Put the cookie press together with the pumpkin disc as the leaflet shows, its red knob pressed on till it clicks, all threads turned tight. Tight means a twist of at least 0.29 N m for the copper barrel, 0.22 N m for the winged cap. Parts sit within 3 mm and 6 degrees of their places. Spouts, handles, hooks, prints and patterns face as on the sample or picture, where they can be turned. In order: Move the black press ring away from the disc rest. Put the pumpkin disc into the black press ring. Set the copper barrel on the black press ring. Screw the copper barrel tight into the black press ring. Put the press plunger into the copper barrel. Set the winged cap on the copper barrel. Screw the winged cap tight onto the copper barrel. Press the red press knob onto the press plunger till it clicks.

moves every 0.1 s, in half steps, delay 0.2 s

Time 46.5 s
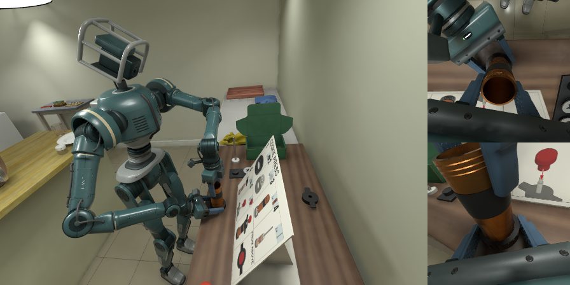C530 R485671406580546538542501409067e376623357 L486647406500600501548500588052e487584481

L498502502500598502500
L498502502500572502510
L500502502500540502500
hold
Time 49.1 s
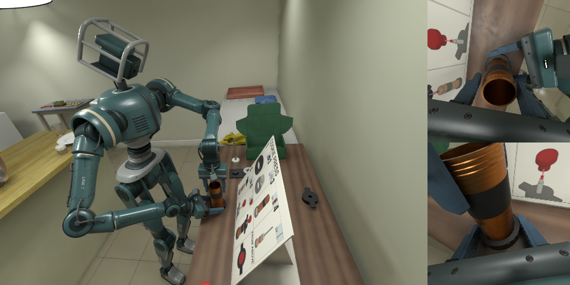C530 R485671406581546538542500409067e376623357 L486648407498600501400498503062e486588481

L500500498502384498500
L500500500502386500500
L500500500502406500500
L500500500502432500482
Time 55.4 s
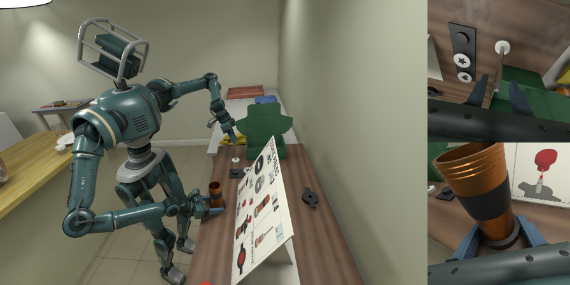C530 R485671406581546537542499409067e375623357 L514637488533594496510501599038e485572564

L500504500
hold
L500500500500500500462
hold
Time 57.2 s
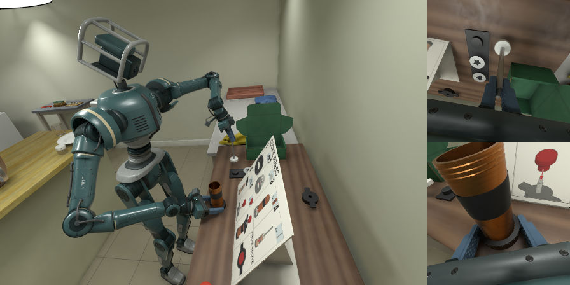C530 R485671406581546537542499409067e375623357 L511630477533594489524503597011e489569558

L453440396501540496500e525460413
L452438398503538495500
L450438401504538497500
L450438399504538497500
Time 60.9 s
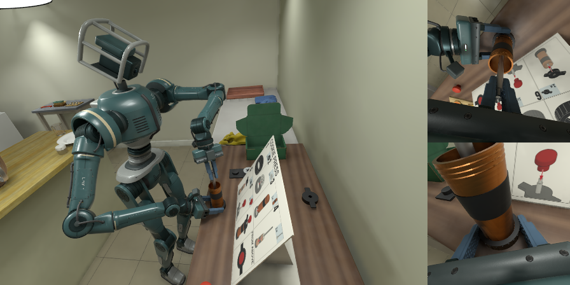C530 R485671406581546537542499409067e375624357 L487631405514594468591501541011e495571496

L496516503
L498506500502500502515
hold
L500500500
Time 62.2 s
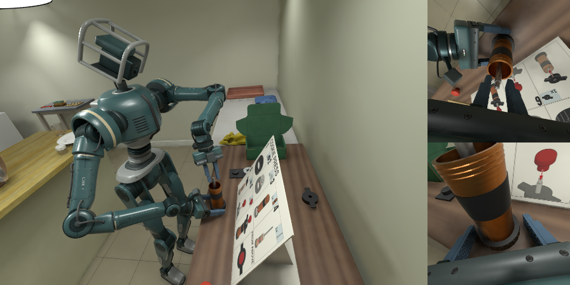C530 R486671406580546537542500409089e376624357 L486631407513594469591501541026e495572497

R456472481496500511500 L574502586504494485500e515484583
R442470479492500524500 L575506575502496486500e509494571
R428488495482500541500 L555510552500496490500
R419510515472500555500 L533508529499498494500
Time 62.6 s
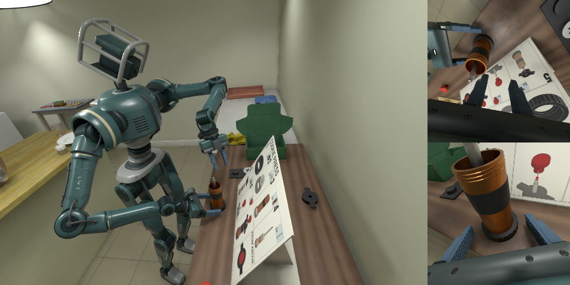C530 R480667404579549536542500409093e371619354 L497626420522593470590493544038e498567510

R415516525468502554500e516512498 L514502512
R419516527469504545500e523524506 L505500503
R441512521474504530500e522524511
R468504513483502519500e518516511
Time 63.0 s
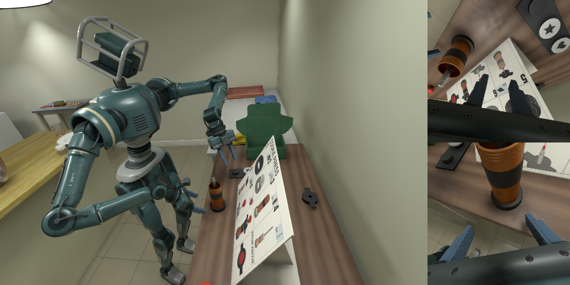C530 R463666405557578525542498409093e369614351 L505628428527592471588488545038e499567518

R487502506e511510506
Re504504501
hold
hold
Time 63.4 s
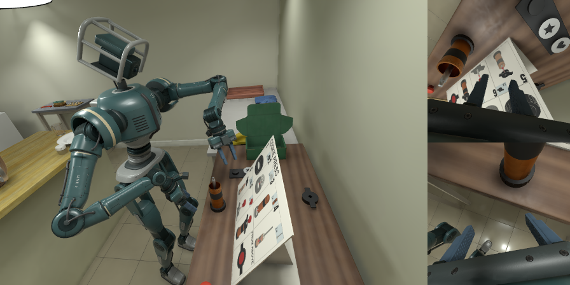C530 R455668408545589513541492409093e373618353 L506627428527592471588488545038e499567518

R500500502 B500500499
B502500492
B505500480
B509500465
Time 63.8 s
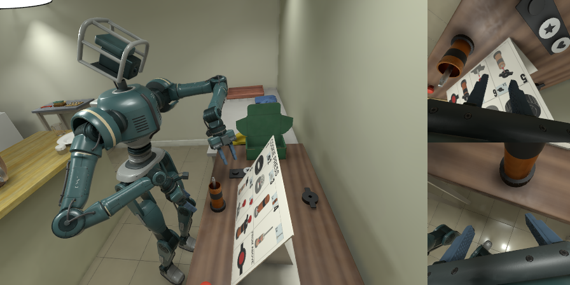C530 R454668408545589513540493409093e373618353 L505627428527592471589488545038e499567518

B513499451
B515499440
B517498432
B518498427
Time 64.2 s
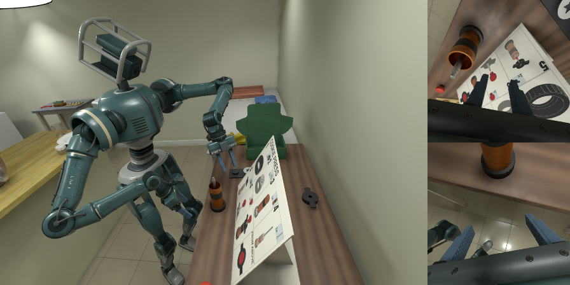C530 R449668397546589506527493404093e361618354 L503627410523592467594488532038e509567500

B519498426
B518499428
B517499434
B515499442
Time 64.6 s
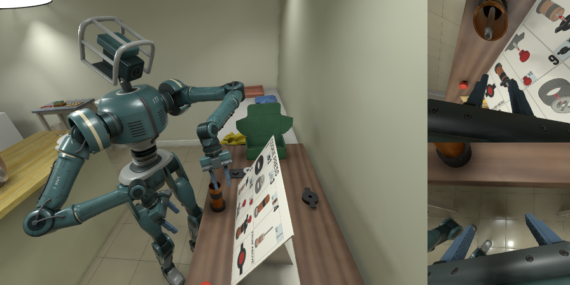C530 R440668383546589497509493401093e347618357 L495627385516592464598488514038e517567477

B512499452
B508499466
B504500481
hold
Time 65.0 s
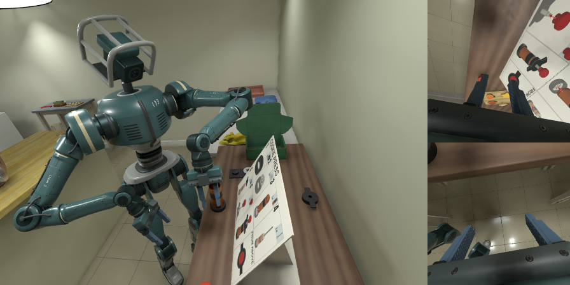C530 R430668373545589490492493401093e333618363 L484628366510592462599488498038e521567451

hold
R500500500
hold
hold
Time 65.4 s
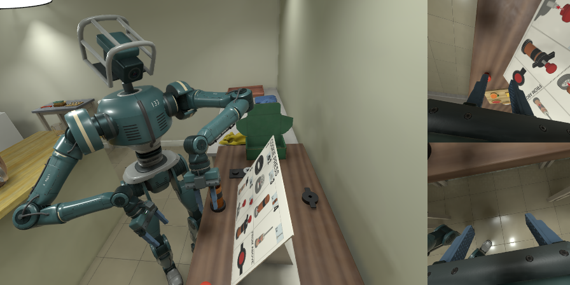C530 R429668372545589489490493401093e330618365 L483627365509592461599488496038e522567446

R509498505500496500500 L507494502500496500540
R522496515500492497500 L517482505501492502540
R552494533504480492500 L537458509502482506539
R580490552504468486500 L557436514503470508500
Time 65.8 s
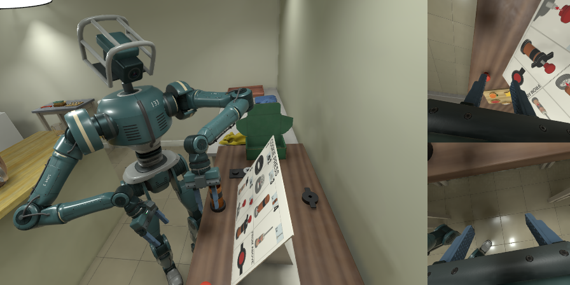C530 R430668373546588490492493401093e331619365 L484626365510592461599488497048e522567446

R601484565508462475500 L576420519502460509500
R611480572513458464500 L584416522503454510500
R611478572518458452500 L590414523503450510500
R610480571522462444500 L591418525500446510500
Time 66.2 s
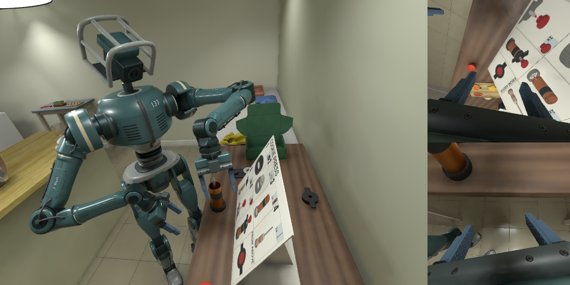C530 R448665384558581506515497401093e342625365 L497612368513593465598494521082e525562452

R598488562522470447500 L595426526499442511500
R585498552518478455500 L601434530497438512500
R562508533509490473500 L605448532494432512500
R537514517504498489500 L605462532492428512500
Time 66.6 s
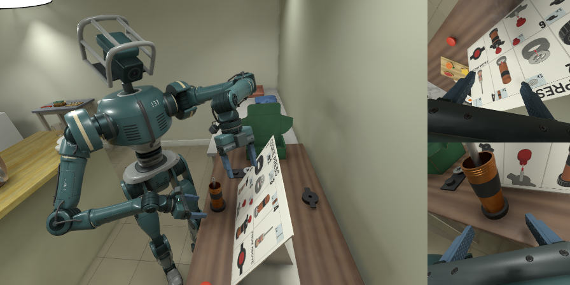C530 R470662399577553534540501408093e353629366 L516596374517594471582503558082e527555461

R513510507 L603480536489426512500
R503504500 L601496537486424514500e510504538
L598514537484424515500e509506534
L596526536481422515500
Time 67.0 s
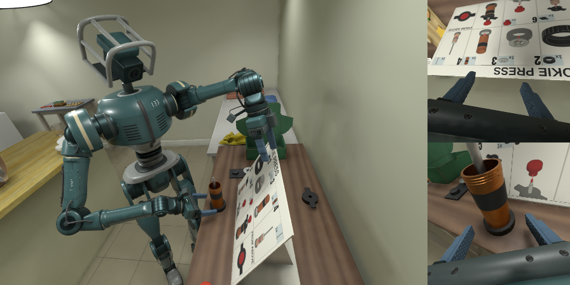C530 R477665402581545538542500409093e360631367 L538589382522594475540515590082e529554468

R500500500 L591538537478422515500
L584546538478422517500
L577556539477422519500
L570562536477424519500
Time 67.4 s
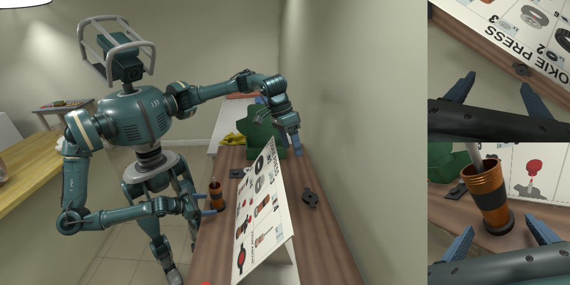C530 R477665402581545538542501409093e360632367 L561596391525594475475531591082e531558477

L563570537476424522500
L557576536475426523500
L547584537473426524500
L537588537473426527500
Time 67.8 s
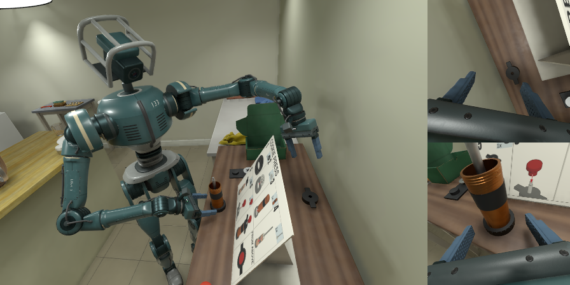C530 R477665402581545538542501409093e360632367 L573609398525593473431537562082e532564482

L529594536475428530500
L522600534475432533500
L512606531475434533500
L507606528478438530500e497534515
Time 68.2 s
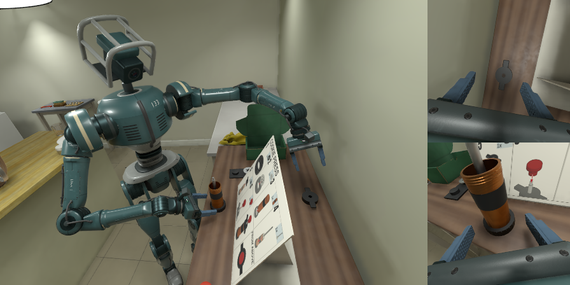C530 R477665402581545538542501409093e360632367 L581629406522592468404526510082e533573488

L504602517483450527500
L502592506486464521500
L502570496493480513500
L504542492
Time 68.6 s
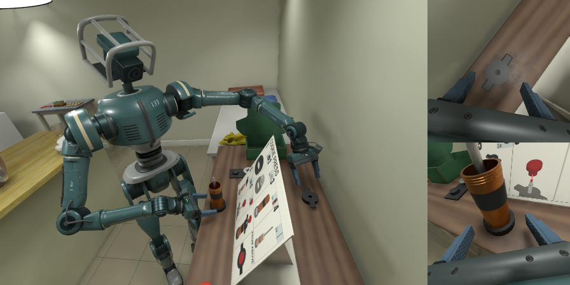C530 R477665402581545538542501409093e360631367 L582653410516591461406502465082e532583491

L501518492
hold
L500500500
hold
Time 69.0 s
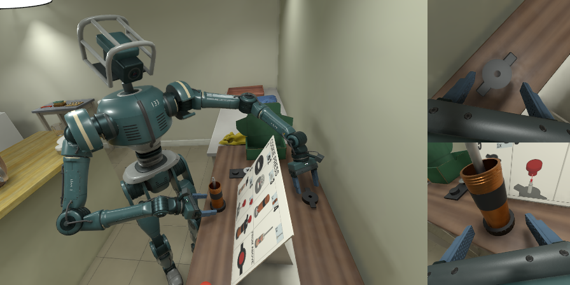C530 R477665402581545538542501409093e360631367 L583659409515591461407500462082e531586488

hold
R504504502 L503506500
R509508508 L506512498
R517514512 L507522492
R524518514e526506507 L508530488
R528522513 L507536487
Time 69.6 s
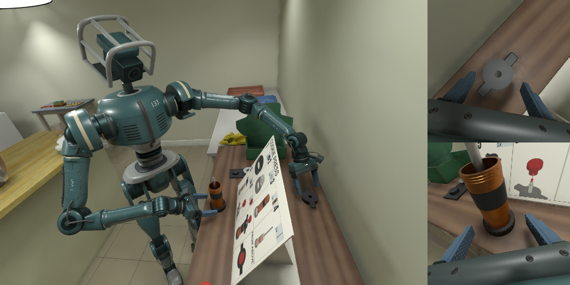C530 R478665403581545538542501409093e361632368 L584660409516591461407500462082e531587487

R528520513 L506534488
R522516511 L503526490
R513510507 L502518493
R507506502
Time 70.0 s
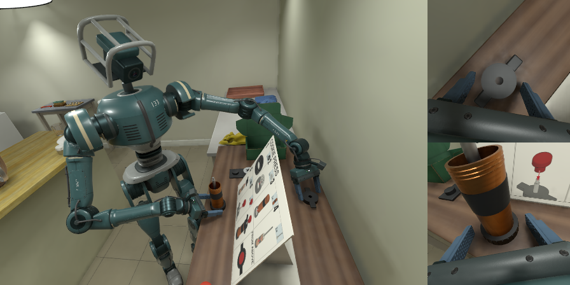C530 R484670406581545538542501409093e367634370 L585667406515591461407499463082e530591481

hold
R500500500
R498500501499500498463 L501500502499500498476
hold
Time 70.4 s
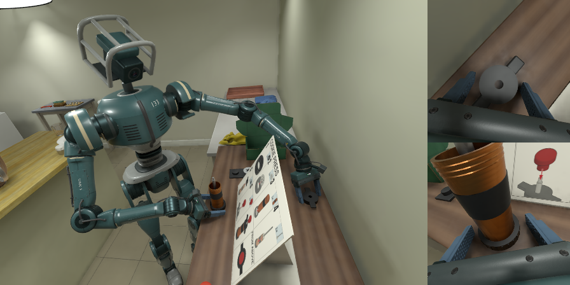C530 R485671407581545538542501409093e369634371 L585669405515591461407500463082e529592479

R500500500
hold
hold
hold
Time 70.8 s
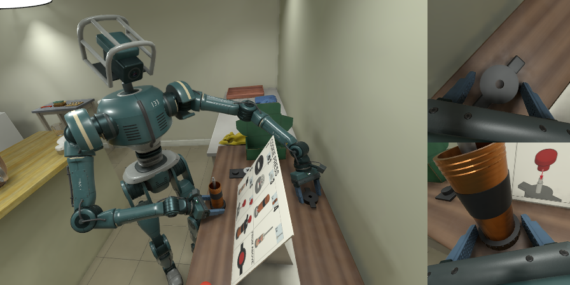C530 R485671407581545538542500409075e369634371 L585669405516590460407500463082e529592479

hold
hold
hold
L500500500501500502493
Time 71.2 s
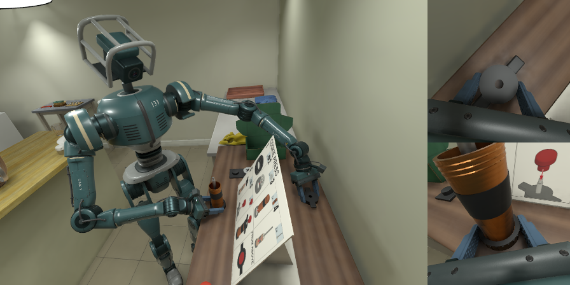C530 R485671407581545538542500409067e369634371 L585669405516590460407500463063e529592479

L500500500501500502504
L499500498500500500500
hold
hold
L501500502
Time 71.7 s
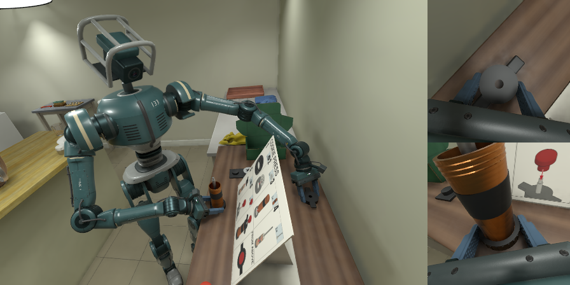C530 R485671407581545538542500409067e369634371 L585669405516591461407500463063e529592479

hold
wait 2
L500484500
L500462500
L498432501
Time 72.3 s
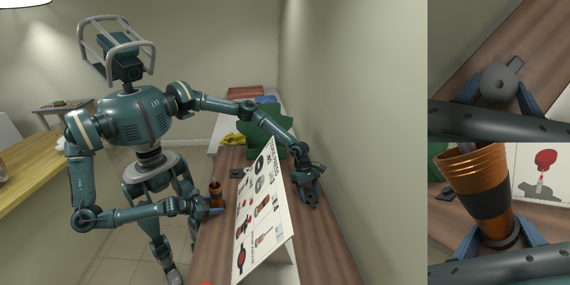C530 R485671407581545538542500409067e369634371 L585668405516591461407500463063e530592479

L496408501502502499500
L492390503503504498500
L487382506505504496500
L481380508505506496500
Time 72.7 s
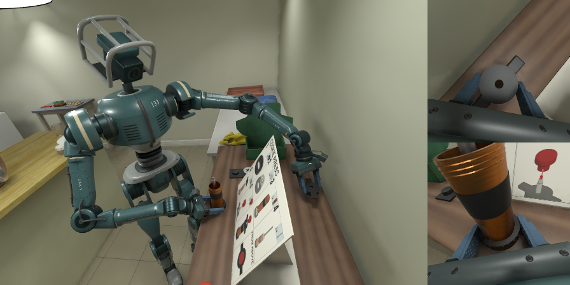C530 R485671407581545538542500409067e369634371 L585653406516591461407501463063e531586484

L476380509508508497500
L473382511509510495500e503450523
L467382511509512493500e497450522
L457386514511514491500
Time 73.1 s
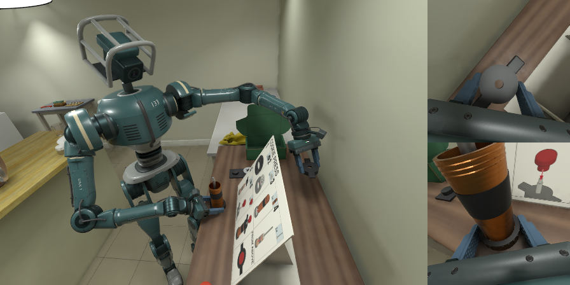C530 R485671407581545538542500409067e369634371 L580627408518592464405506468063e533575491

L450390514511516491500
L441398516513518490500
L430406515513522490500
L414422515513524490500
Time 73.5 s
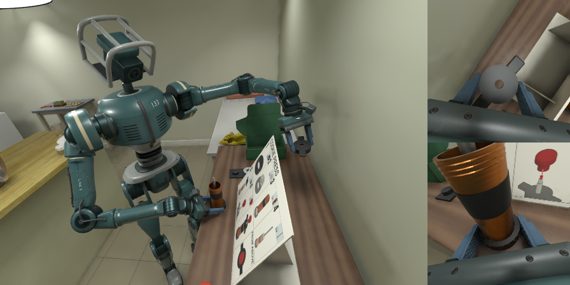C530 R485671407581545538542500409067e369634371 L571603411521593469403514479063e532566496

L402438515513526490500
L392462512512530493500
L385482510511532494500
L379506509509534498500e497492510
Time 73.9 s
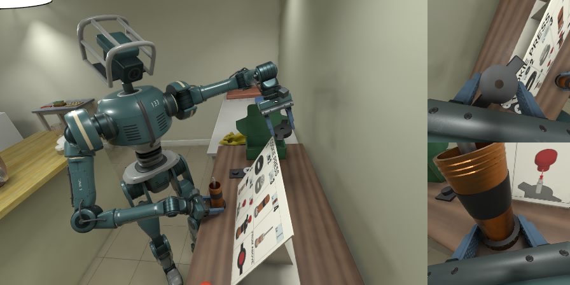C530 R485671407581545538542500409067e369634371 L552587414524594474403524498063e531560499

L377524509506534501500
L378542508505534506500
L381556505503534510500
L386568504501534517500
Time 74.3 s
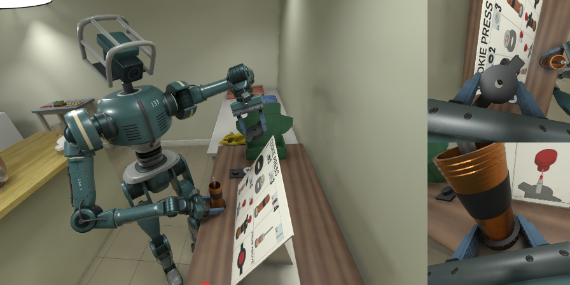C530 R485671407581545538542500409067e369634371 L527589416520594474406526522063e530559501

L390576506497534522500
L395584507495534529500
L401588507491532533500
L418584506491528533500e497534525
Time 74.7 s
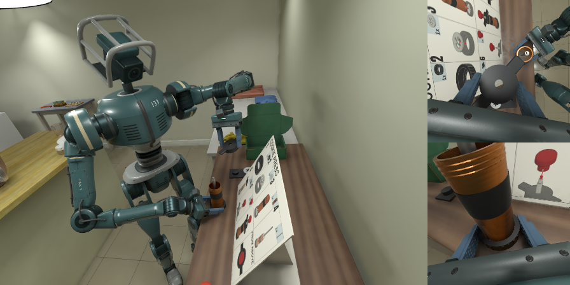C530 R485671407581545538542500409067e369634371 L504604417502596471412516545063e531563502

L434578507491524530500e497530518
L461558503493514521500e497520512
L483536501
L497516500
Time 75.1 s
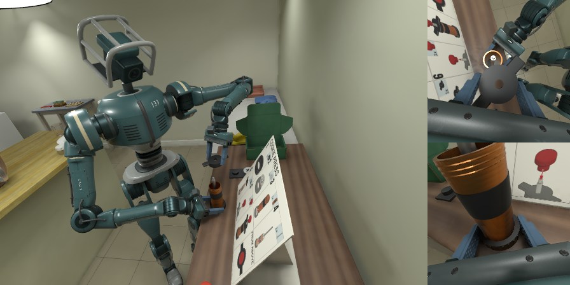C530 R485671407581545538542500409067e369634371 L488622419476591467420501561063e530570506

hold
hold
hold
L499500493
L499500486
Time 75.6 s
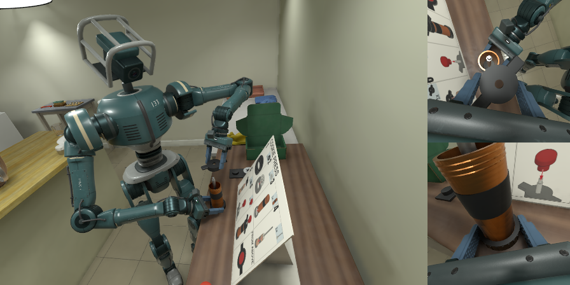C530 R485671407581545538542500409067e369634371 L487625418474591467421500561063e530571506

L497500474
L495502465
L494502461
L496502463
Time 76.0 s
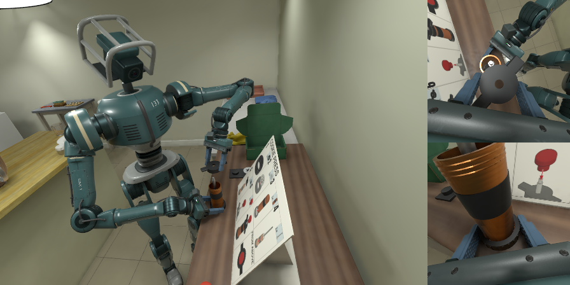C530 R485671407581545538542500409067e369634371 L487625413474591467421500561063e532572500

L497506467
L496514473
L498526484
L499532496
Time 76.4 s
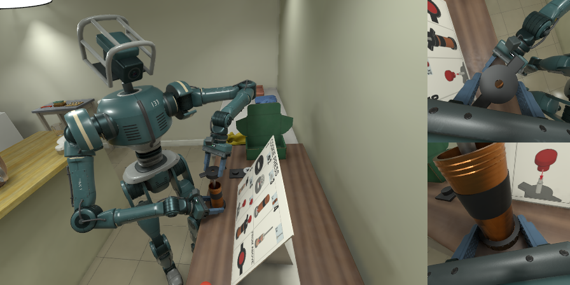C530 R485671407581545538542500409067e369634371 L486626407474591467421500561063e532572494

L500528500
L500520500
L500510500
hold
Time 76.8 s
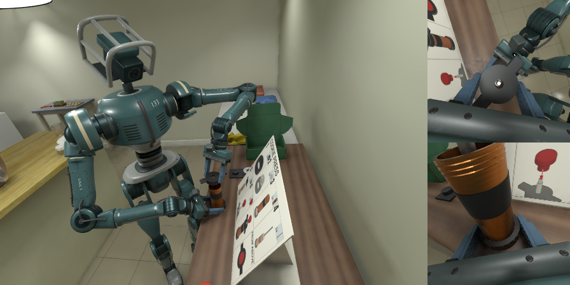C530 R485671407581545538542500409067e369634371 L486632405474591467421500561063e533575491

hold
hold
L500504500
L500508500500502500500
L502512499
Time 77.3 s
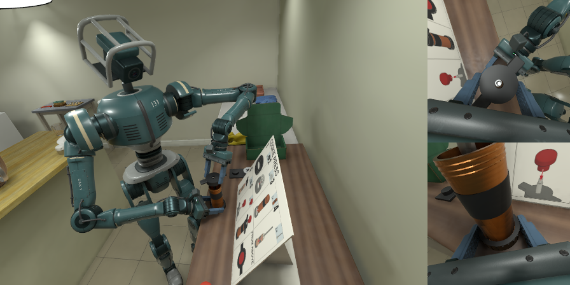C530 R485671407581545538542500409067e369634371 L486633405474591467421500561063e533575491

L502512499
L500510500
L500510500
L500510500
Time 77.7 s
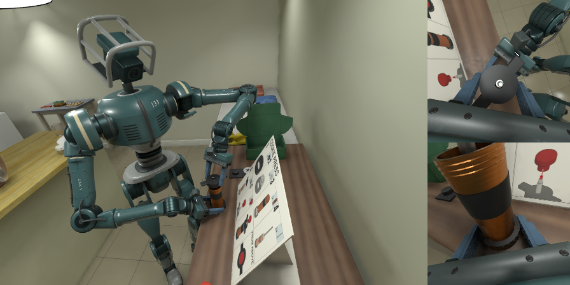C530 R485671407581545538542500409067e369634371 L486635405474591467421500562063e532576491

L500510500
L500510500
L500512500
L500512500
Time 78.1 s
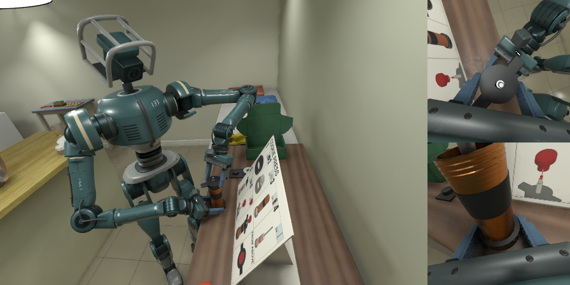C530 R485671407581545538542500409067e369634371 L486637405474591467421500562063e532577491

L500510500
hold
hold
hold
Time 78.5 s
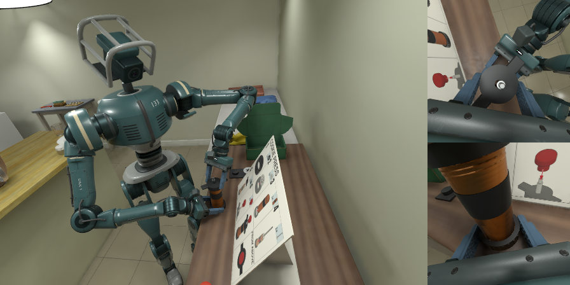C530 R485671407581545538542500409067e369634371 L486640405474591467421500562063e532578490

L500504500
L500506500500500500518
hold
L500498500
hold
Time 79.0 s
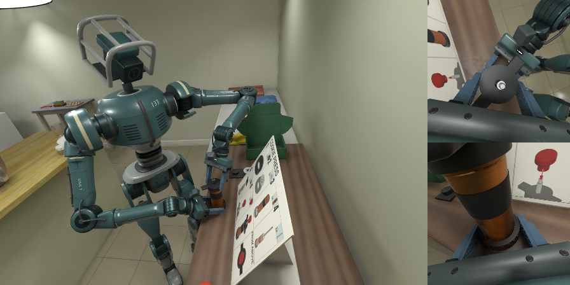C530 R485671407581545538542500409067e369634371 L486640405474591467421500562067e532578490

hold
hold
L500500500502500499500
L501502502508500494500
L501504502519500485500e502486455
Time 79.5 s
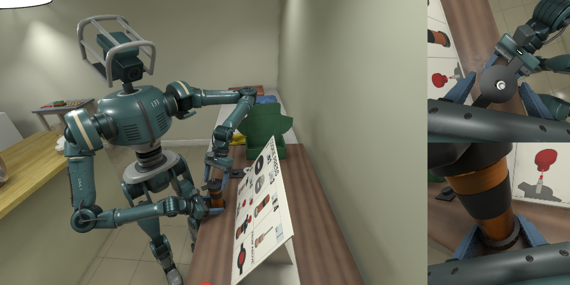C530 R485671407581545538542500409067e369634371 L486640405474591467421500562081e532578490

L501506502533500474500
L503504500542500466500
L504502502538500470500
L502500503527500479500
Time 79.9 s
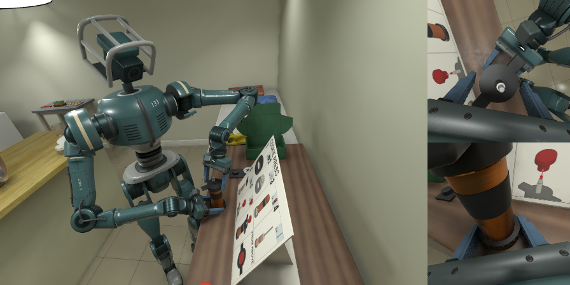C530 R485671407581545538542500409067e369634371 L486641406484597480421500562081e532576481

L501500502514500489500
hold
hold
hold
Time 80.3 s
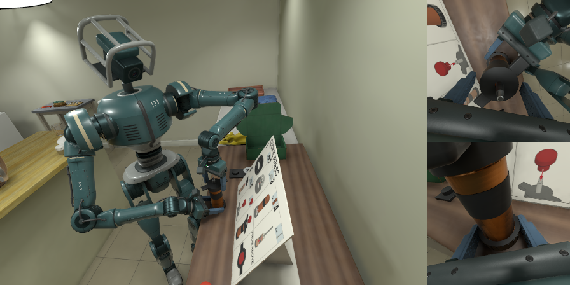C530 R485671407581545538542500409067e369634371 L486641406500600500421500561081e530573466

L500500500500500500496
L498502501500500500477
hold
hold
